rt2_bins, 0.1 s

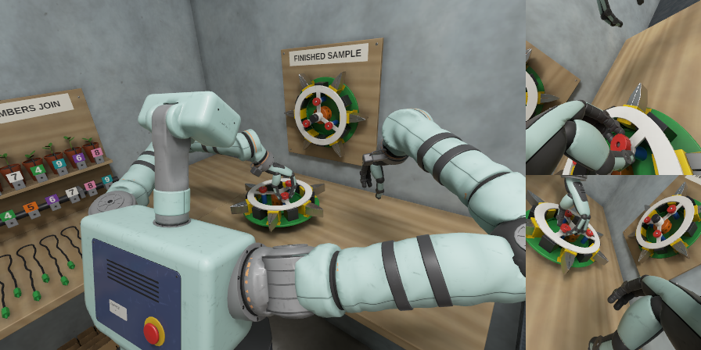R 474 -299 1021, 0 1 -100, 82 57 0, 48, tips 13 9 104, 20 70 105, 5 70 105. L 487 -47 954, 0 0 -100, -72 69 0, 20, tips 16 -20 105, 21 -52 105, 5 -53 105. Base. Camera -178 -394 1363, 77 49 -41, 49 -87 -11

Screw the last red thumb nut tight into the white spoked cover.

0 128 128 128 128 128 128 102 128 128 128 128 128 128 128 128 128 128 128 128 128 128 132 181 128 129 128 128 127 128 128 127 128 128 128 128
